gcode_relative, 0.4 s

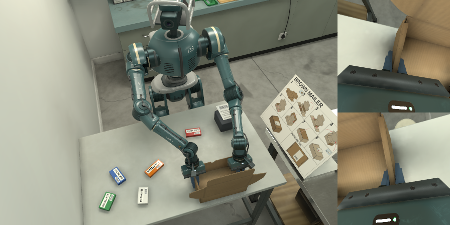R 657 -89 27, 42 -1 -91, 1 -100 2, 10. L 684 141 28, 38 -1 -92, -1 -100 0, 9. Base. Camera 1217 -277 1284, -64 11 -76, 25 96 -8

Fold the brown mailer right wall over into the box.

T1 G91 G1 X-28.9 Y0.1 Z0.1 A0.0 B0.0 C0.0 S8.3
T2 G91 G1 X-28.5 Y0.7 Z-0.2 A0.0 B0.0 C0.0 S8.2
